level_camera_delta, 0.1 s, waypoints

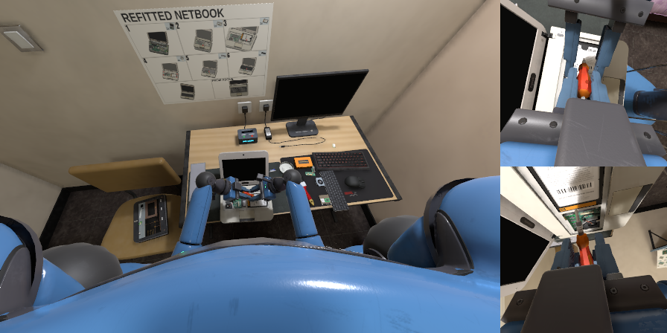R 8 765 280, -70 71 -6, 7 -1 -100, 33. L -15 748 279, 68 73 4, 7 0 -100, 20. Base. Head -5 60. Camera 1614, 0 87 50, 100 0 0

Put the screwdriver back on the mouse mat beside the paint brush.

R500500500500500500467 L500499501501500501480 B500500500 E497500
